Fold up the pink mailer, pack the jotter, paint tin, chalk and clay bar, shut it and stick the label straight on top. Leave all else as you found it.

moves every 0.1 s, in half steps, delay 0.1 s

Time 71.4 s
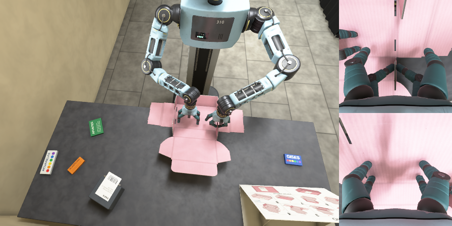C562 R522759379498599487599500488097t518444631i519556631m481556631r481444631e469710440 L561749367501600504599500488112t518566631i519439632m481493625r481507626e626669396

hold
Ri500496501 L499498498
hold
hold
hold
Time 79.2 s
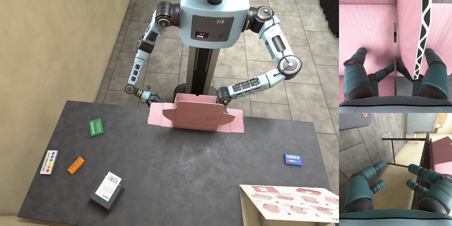C562 R475786425587540471538409487044t518470631i519530614m481531615r481470614e459715490 L563760379499599490599500488112t518567631i519433631m481494625r481507625e631672399

hold
hold
R503502468499500498500
R502502439498500496500
R504500429497500495500
R505496440
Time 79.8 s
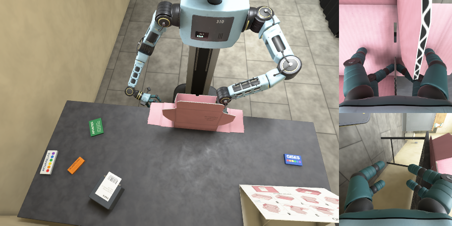C562 R475787419587539470537408488044t518470631i519530614m481531615r481470614e459716486 L563760379499599489599500488112t518567631i519433631m481494625r481507625e631672399

R505482463499500498500
R504466480
R507448490499498498500
R510434493500498496500
R519426493498496492500
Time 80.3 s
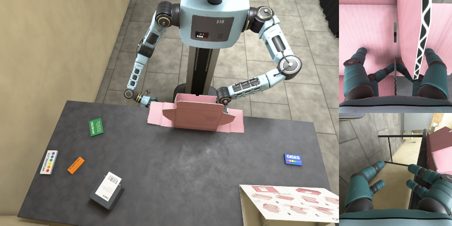C562 R476781412588537471535407488044t518470631i519530614m481530615r481470614e459717482 L563760379499599490599500488112t518567630i519433631m481494625r481507625e631672399

R530422493497494488500e491490533
R544424495495498485500
R557428495494504483500
R571438496492510479500
R580446496492514477500 L502516499
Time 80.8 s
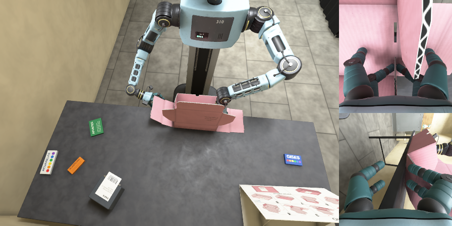C562 R486763411591527469526404491044t518470631i519530614m481531615r481470614e460715492 L563760379499599489599500488112t518567630i519433631m481494625r481507625e631672399

R582458497490518474500 Li500501500
R580468496489522472500
R571474496492520477500
R560474496494516483500 Li500502501
R542466496 Li500503502
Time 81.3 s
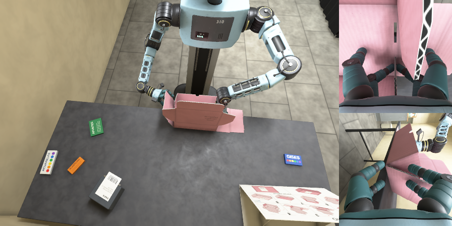C562 R501756409589509456508400496044t518470631i519530614m481529614r481470614e472718500 L563760379499599490599500488112t518567630i519433630m481494625r481507625e631672399

R524456495497504495500
R511448495
R504444494
R501446493t500503500
R501454493499500503500t500504499
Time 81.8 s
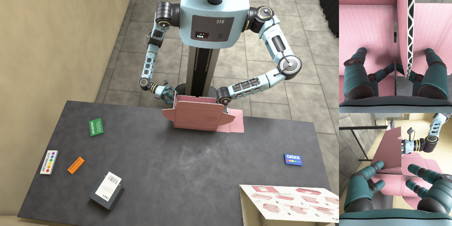C562 R504747408588507454506400496046t519469631i519530614m481529614r481470614e473717503 L563760379499599490599500488112t518567630i519433631m481494625r481507625e631672399

R504468494501496513500t500505499
R507482492504490527500t500505499e460484499
R512492492506486537500
R514496493507484543500
R515498495508490545500
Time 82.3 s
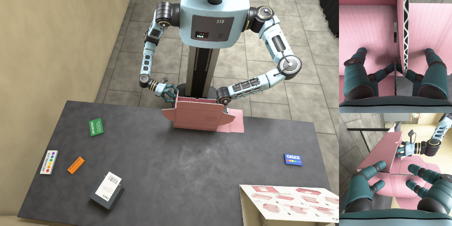C562 R506741407588525461525403494040t519474630i519530614m481529614r481470614e465714503 L563760379499599490599500488112t518567630i519433631m481494625r481507625e631672399

R518498496508496545500
R516500497506504546500t500495501
R516502497506508546500t499491502
R516506497504510547500t499488502
R516508497503512545500t499490501
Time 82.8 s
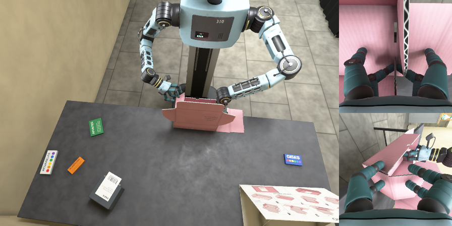C562 R508742407576552462552415489046t519468632i519530614m481528613r481470614e459710503 L563760379499599490599500488112t518567630i519433631m481494625r481507625e631672399

R514512498505516544500t499496500
R512514497507518543500t500504499e513512494
R509518496507522543500t500511498
R506518495507522539500t501508499
R505514496504518527500
